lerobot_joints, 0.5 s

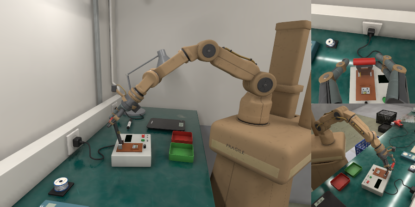R joints 36 55 72 4 14 77, 501 -316 166, 55 -37 -74, -56 -83 0, 56, tips 0 -37 123, 10 33 123, -10 32 123. Torso joints 437. Camera 779 336 422, -58 -78 -25, -81 59 3
{"j1.pos": 36.3, "j2.pos": 54.5, "j3.pos": 71.8, "j4.pos": 4.0, "j5.pos": 13.8, "j6.pos": 77.5, "grip.pos": 52, "thumb_x.pos": 0.0, "thumb_y.pos": -37.4, "thumb_z.pos": 122.5, "index_x.pos": 9.7, "index_y.pos": 33.0, "index_z.pos": 123.3, "middle_x.pos": -9.7, "middle_y.pos": 32.1, "middle_z.pos": 123.0, "t1.pos": 437.1}

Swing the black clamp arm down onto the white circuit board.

{"j1.pos": 36.3, "j2.pos": 52.0, "j3.pos": 74.9, "j4.pos": 3.7, "j5.pos": 14.4, "j6.pos": 77.5, "grip.pos": 34, "thumb_x.pos": 0.0, "thumb_y.pos": -34.2, "thumb_z.pos": 121.5, "index_x.pos": 9.7, "index_y.pos": 25.6, "index_z.pos": 123.2, "middle_x.pos": -9.7, "middle_y.pos": 26.2, "middle_z.pos": 123.0, "t1.pos": 437.1}
